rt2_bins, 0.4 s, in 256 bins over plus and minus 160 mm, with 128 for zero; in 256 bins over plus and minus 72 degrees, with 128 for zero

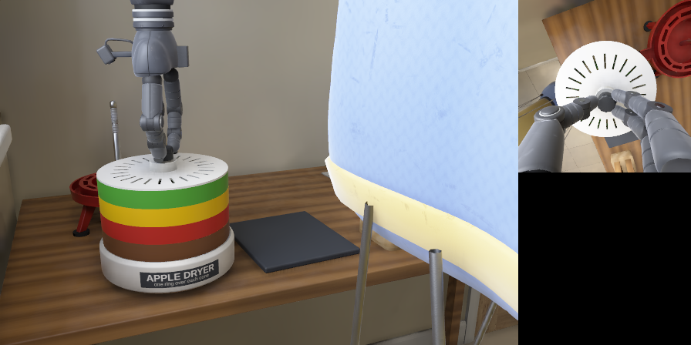R 621 168 217, 1 -1 -100, 89 -46 1, 21, tips 0 -22 177, 15 21 178, -15 23 178. Base. Camera -141 389 400, 85 -44 -28, -46 -89 0

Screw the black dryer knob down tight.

0 130 129 128 128 127 48 246 128 131 127 128 126 127 128 125 127 128 128 128
